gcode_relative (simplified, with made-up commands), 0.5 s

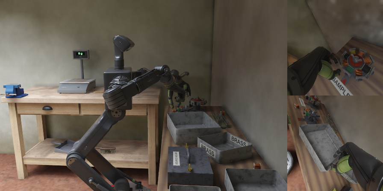R 339 -310 214, -1 0 -100, 87 50 -1, 13, tips 15 27 124, 15 67 126, 7 43 74, -10 40 66, -21 39 60. L 558 388 120, 29 -21 -93, -58 -82 0, 18, tips 15 -24 124, 15 -70 125, 7 -43 74, -10 -41 66, -22 -39 59. Base. Camera 127 -1639 562, 3 98 -21, 100 -3 -2

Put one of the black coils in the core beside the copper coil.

T1 G91 G1 X0.2 Y0.4 Z0.0 A0.0 B0.0 C0.0 S13.0
T2 G91 G1 X25.4 Y56.6 Z-50.8 A0.3 B0.8 C4.3 S18.0
